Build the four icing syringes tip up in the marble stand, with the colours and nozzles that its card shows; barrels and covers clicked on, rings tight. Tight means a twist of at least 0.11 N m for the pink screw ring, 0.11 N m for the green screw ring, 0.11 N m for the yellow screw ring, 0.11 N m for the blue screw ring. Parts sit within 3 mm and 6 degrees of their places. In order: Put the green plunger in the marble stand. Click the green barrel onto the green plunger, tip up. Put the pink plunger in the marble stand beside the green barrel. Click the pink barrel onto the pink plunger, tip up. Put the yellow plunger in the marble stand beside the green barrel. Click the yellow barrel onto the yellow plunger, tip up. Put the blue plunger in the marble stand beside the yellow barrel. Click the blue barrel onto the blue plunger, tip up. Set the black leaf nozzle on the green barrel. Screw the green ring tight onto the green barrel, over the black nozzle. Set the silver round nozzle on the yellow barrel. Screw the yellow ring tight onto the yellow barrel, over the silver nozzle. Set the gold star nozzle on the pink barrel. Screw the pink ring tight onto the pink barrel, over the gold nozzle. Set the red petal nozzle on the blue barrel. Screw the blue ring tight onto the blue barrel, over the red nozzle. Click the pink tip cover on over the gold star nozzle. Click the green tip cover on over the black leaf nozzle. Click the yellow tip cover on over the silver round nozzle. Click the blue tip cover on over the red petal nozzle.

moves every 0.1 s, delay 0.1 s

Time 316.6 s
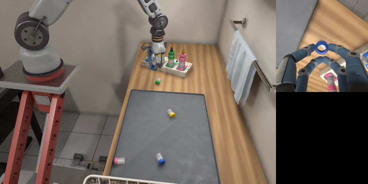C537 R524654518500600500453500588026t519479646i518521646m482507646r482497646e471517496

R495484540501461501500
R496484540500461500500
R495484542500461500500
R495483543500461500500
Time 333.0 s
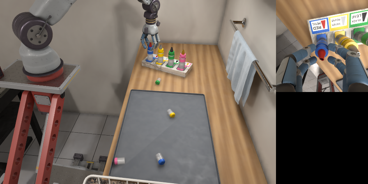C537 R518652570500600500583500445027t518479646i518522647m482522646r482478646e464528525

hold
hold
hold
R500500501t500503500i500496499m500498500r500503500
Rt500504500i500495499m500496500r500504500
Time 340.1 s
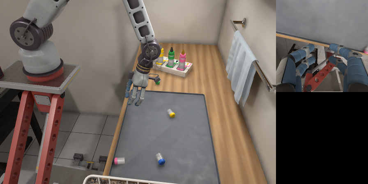C537 R492657442468594491521497402035t518474647i518526646m482525646r482474647e471513457

R487515436502502501500
R487515436502503500500
R487515436501503499500
R487515436500504498500
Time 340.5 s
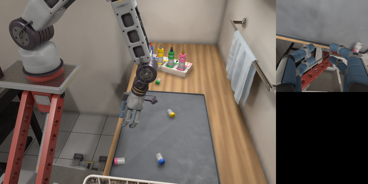C537 R487664416467594495517501401035t518474647i518526646m482525646r482474647e471519437

R487515437500504498500
R487514441499504498500
R489513447499503498500
R492509462499502498500
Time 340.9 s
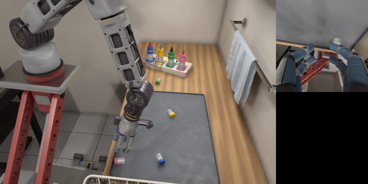C537 R482670390469595498511501401035t518474647i518526646m482525646r482474647e467526418

R495505477499501499500
R498502490
hold
hold
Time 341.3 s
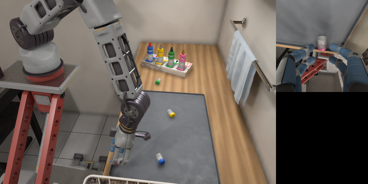C537 R480672382470595497510500400035t518474647i518526646m482525646r482474647e464529411

hold
hold
R500506500500501500500
R501513500
R501516500499501499500
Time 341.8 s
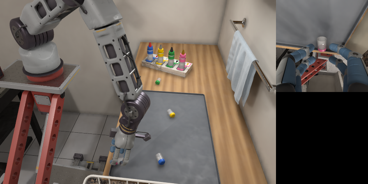C537 R480673382470595498509500400035t518474647i518526646m482525646r482474647e464530411

R501514501499501499500
R499509501
hold
hold
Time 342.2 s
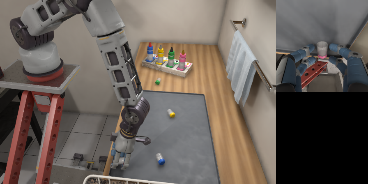C537 R480678382471596497508499400035t518474647i518526646m482525646r482474647e466534409

hold
Rt500502500i500499500m500499500r500502500
Rt500506500i500496500m500495500r500505500
Rr500505500
Rt500506500i500496500m500495500r500505500
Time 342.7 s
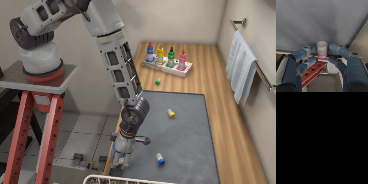C537 R480678382471596497508499400030t518478647i518524646m482523646r482477647e466534409

Rt500506500i500496500m500495500r500505500
Rt500506500i500496500m500495500r500505500
Rt500501500i500501500m500495500r500505500
Rm500495500r500505500
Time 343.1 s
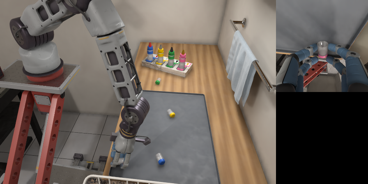C537 R480678382471596497508499400022t518483647i518522647m482517646r482483647e466534409

Rm500495500r500505500
Rm500495500r500505500
Rm500495500r500505500
Rm500495500r500505500
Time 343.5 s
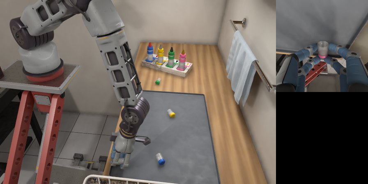C537 R480678382471596497508499400024t518483647i518523647m482512647r482489647e466534409

Rm500495500r500505500
Rm500494500r500505500
Rt500505498i500495499m500494498r500505498
Rt500511496i500486496m500487494r500512494
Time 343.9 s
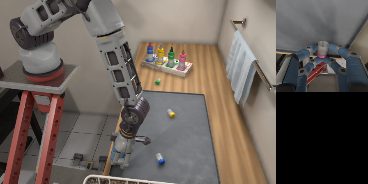C537 R480678382471596497508499400024t518483647i518523647m482508647r482493647e466534409

Rt500514494i500481493m500483490r500517490
Rt500516494i500479492m500481489r500519489
R501499500t500516493i500478491m500480488r500520488
R503496504
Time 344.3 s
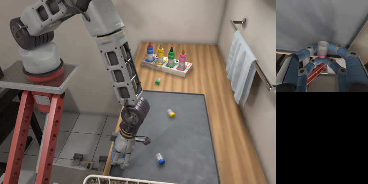C537 R480678382471596497508499400020t519485646i518521646m482506646r482496645e466534409

R506492510r500519489
R513487523501503500500
R520485537503507500500
R525485548504511501500
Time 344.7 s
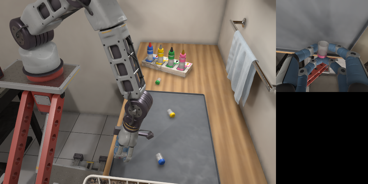C537 R484674388471596499505500400020t519485646i518521646m482506646r482496645e467532413

R528486552505515501500t500517492i500477491m500479488r500520488
R529486553507518501500t500519491i500474489m500476486r500523486
R529487553509520502500t500521490i500471487m500473483r500526484
R530487553510522502500t500522489i500469485m500472482r500527482
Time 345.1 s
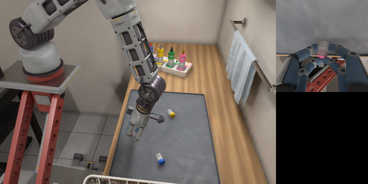C537 R495668410471595512483508402019t519485646i518521646m482506646r482496645e472528424

R530487553512524503500
R529487553514526503500
R529488553516527504500
R529488552518528506500
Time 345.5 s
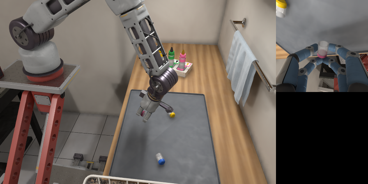C537 R507663434475589537450521416019t519486646i518521646m482506645r482496645e475528431

R529488552520528507500
R529489552521527509500
R528489552523526510500
R528489552524525511500
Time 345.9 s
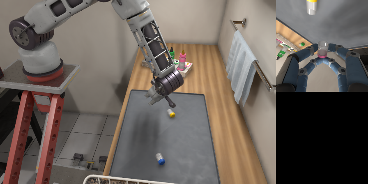C537 R520657457485573567420532448019t519486646i518521646m482506645r482496645e479533433

R528489552524525511500
R529490553525523512500
R528490553525520512500
R528490553525518512500
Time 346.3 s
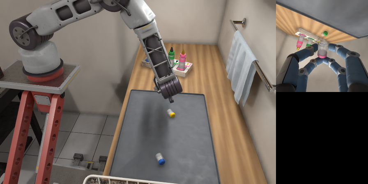C537 R532652480502544590404527488019t519486646i518521646m482506645r482496645e485541437

R528489554524516511500
R529490554523514510500
R529489554522512508500
R528490554521510506500
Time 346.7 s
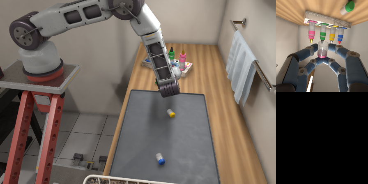C537 R544646502517515597402511515019t519486646i518521646m482506645r482496645e492551447

R528489554520508504500
R529490555518506502500
R529490554517505500500
R526491551515503497500
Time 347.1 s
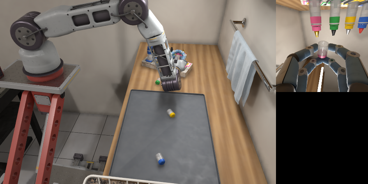C537 R556641525525490596403500526019t519486646i518521646m482506645r482496645e497562463

R523491544513501496500
R517494531509501496500
R510497519506501497500
R504499508
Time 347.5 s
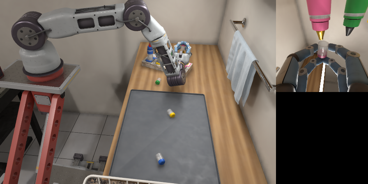C537 R564637541526474593404501527019t519486646i518521646m482506645r482496645e499573477

Rt499516493i501477491m500479488r500519489
Rt499515494i501478492m500480489r500518490
R501500500i501478491
R501500500500500499500i501478491
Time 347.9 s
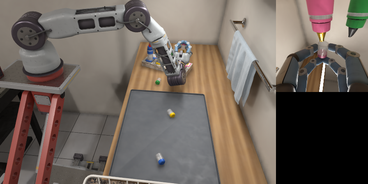C537 R565637543526472592404501527020t518485646i518521646m482506646r482496645e499575479

R501503500498500495500t500516493i501478492
R501508500497500491500i501478492
R501514500498500493500i501478492
R500519500499500497500i501478492
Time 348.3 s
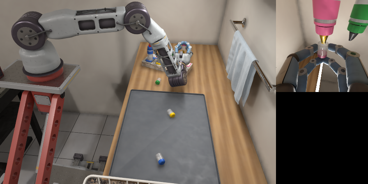C537 R565639543524472593404510527020t518485647i518521646m482506646r482496645e499577479

R500519499i501478491
R500517499i501478491
R501513499i501478491
R502511499t500517492i501477490m500479488r500520488
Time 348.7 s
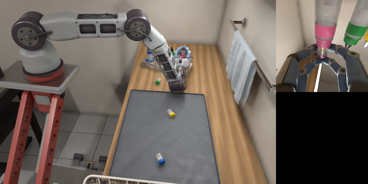C537 R565646543523472593404511527020t518485647i518521646m482506646r482496645e500584478

R501511499t500519491i501474489m500476486r500523486
Rt501521489i500471486m500473483r500526483
R500506500t501522489i500469486m500472482r500527483
R499502500
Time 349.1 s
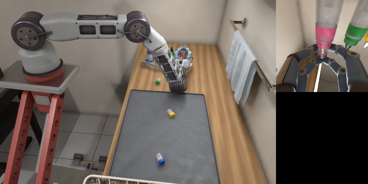C537 R566646542523471593404511527019t518486646i518521646m482506645r482496645e500586478

R499499500
R500497500
R500497500
Rt500516493i500477491m500480489r500520489
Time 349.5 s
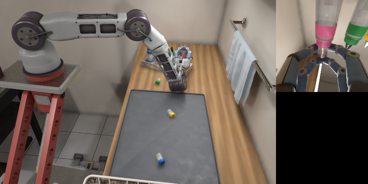C537 R566645542523473593404511527019t519486646i518521646m482506645r482496645e500584478

Rt499517492i500475490m500478487r500522487
Rt499520491i500472488m500475485r500524485
Rt499516493i500477491m500479489r500520489
Rt500505498i500492498m500493497r500507497
Rt501500500i500500501m500501500r500499500
Rt500499500i500501500
hold
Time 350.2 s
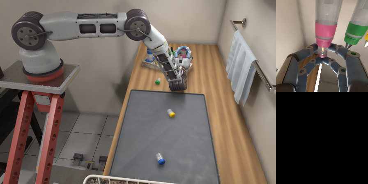C537 R566645542523473593404511527022t519484647i518522647m482508646r482494646e500584478

Rt500499499i500500499m500500499r500500499
Rt500497500i500502500m500502500r500498500
Rt500493500i500507500m500508500r500491500
Rt499490500i500510500m500516501r500484501
Rt499493500i500507500m500515501r500484501
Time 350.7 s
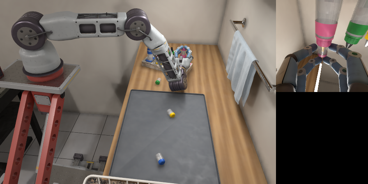C537 R566645543523473593404511527029t519480646i518525646m482510646r482491645e500583478

R500501500t500498500i500503500
Ri500499500
Ri500498500r500497500
Ri500497500
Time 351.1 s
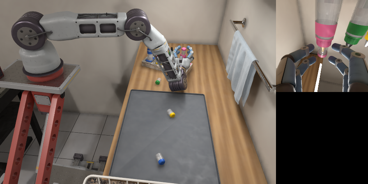C537 R566645543523473593404511527041t519475646i518531646m482525647r482476646e500584478

hold
R499501496500500501500i500497500
R497502490500501503500i500497500
R492503483497501504500i500497500
R484504479491500503500
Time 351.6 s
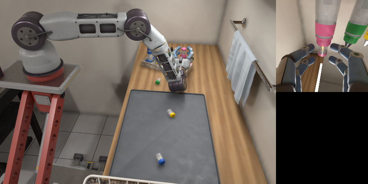C537 R565645541524473593404509528037t519475646i518528646m482525647r482474646e500583477

R480506478484495498500
R480509483476489489500
R482511488472484482500
R485510491472482479500
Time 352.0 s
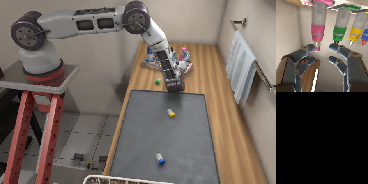C537 R558649532518493598403518519035t519475646i518526646m482525647r482474646e499572470

R488510492474481478500
R488508494475480478500
R488507495476479478500
R489507495476478477500
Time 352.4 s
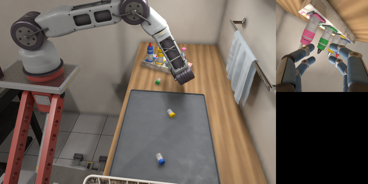C537 R551654529495528596414548482035t519475646i518526646m482525647r482474646e497562468

R490507495477477477500
R490507496479475478500
R490507496480474479500
R490507497480473480500
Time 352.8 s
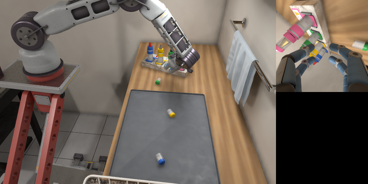C537 R546658526481560578446559441035t519475646i518526646m482525647r482474646e495551473

R489507497481472480500
R488508497483471481500
R488508496484470482500
R488508496484469483500
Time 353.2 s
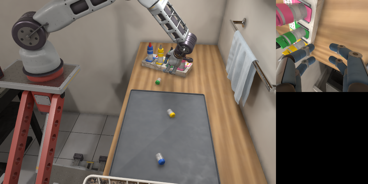C537 R542662524476584550493549413035t519475646i518526646m482525647r482474646e491543482

R488508496485468484500
R487509496486467486500
R487510496486466487500
R486511495487465489500
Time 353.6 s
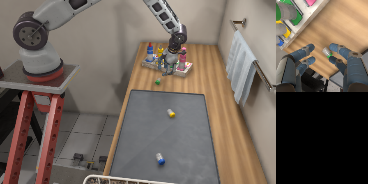C537 R537666521481596521543527414035t519475646i518526646m482525647r482474646e486537491

R485510494489466491500
R486511494490468492500
R487510494492472494500
R489509495494478496500
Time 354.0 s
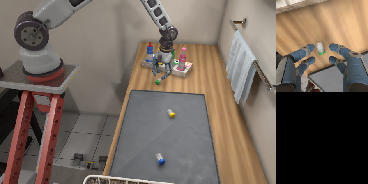C537 R531670518492600498582506443035t519475646i518526646m482525647r482474646e482534499

R492506496497486498500
hold
R499500500499499500500
R500500500
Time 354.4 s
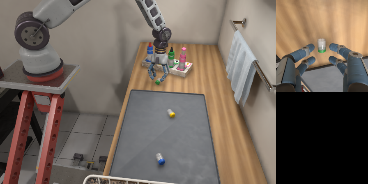C537 R528673516497600491593500462035t519475646i518526646m482525647r482474646e481533502

hold
hold
R500507500
R500515499
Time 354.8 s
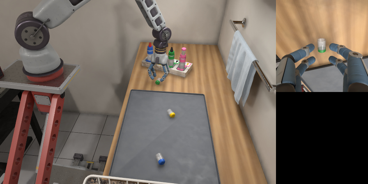C537 R528673516497599490593500462035t519475646i518526646m482525647r482474646e481533502

R500519499
R499517499
R500510500
hold
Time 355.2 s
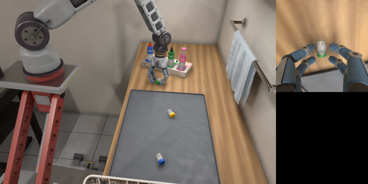C537 R528679516496599490592500462035t519475646i518526646m482525647r482474646e483538503

hold
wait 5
Rt500503500i500497500m500496500r500503500
Rt500504500i500496500m500494500r500504500
Rt500504500i500496500r500504500
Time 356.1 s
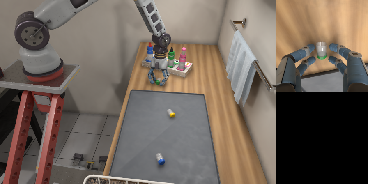C537 R528680516497599490592500462032t519476646i518525646m482524647r482475646e483539503

Rt500504500i500496500m500494499r500504500
Rt500504500i500496500m500494499r500504500
Rt500504500i500496500m500495500r500504500
Rt499500500i500501500m500496500r500504500
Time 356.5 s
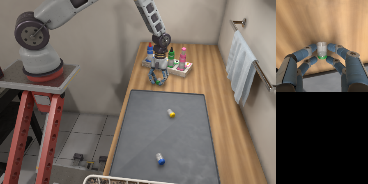C537 R528680516497599490592500462024t519481646i518521647m482516646r482480646e483539503

Rt500499500i500501500m500496500r500504500
Rm500495500r500504500
Rr500504500
Rm500495500r500504500
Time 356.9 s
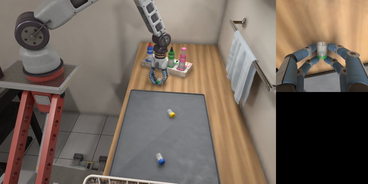C537 R528680516497599490592500462025t519480647i518521647m482512646r482485646e483539503

Rm500495500r500504500
Rm500495500r500504500
Rm500495500r500504500
Rr500504500
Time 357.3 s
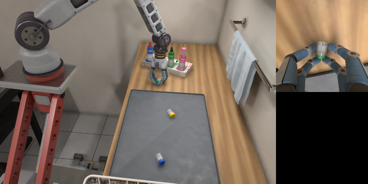C537 R528680516497599490592500462025t519480647i518522647m482507647r482489646e483539503

Rr500505500
Rr500505500
Rt500504499i500494499m500493497r500505498
R500499501t500510496i500485495m500485492r500513493
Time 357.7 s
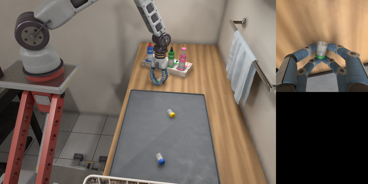C537 R528680516497599490592500462025t519480647i518521647m482506647r482493647e483539503

R501494502501502500500t500511496i500484494m500483491r500514492
R503488505503506500500t500513495i500483493m500481490r500516491
R506482508505516502500t500514495i500480492m500478488r500519490
R508479511508526505500t500515494i500479492m500477487r500520489
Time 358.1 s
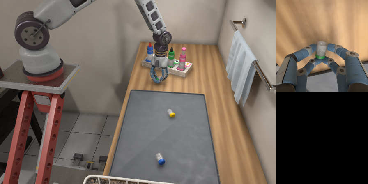C537 R529677517496600493590501456021t519482646i518518646m482504646r482494646e483537502

R508478511511533508500t499516494m500477487r500521489
R509480511513536509500t499516493i500477490m500475485r500522487
R509482511513536511500t500519492i500474488m500473483r500525485
R508483510514535513500t500521491i500471486m500470481r500528483
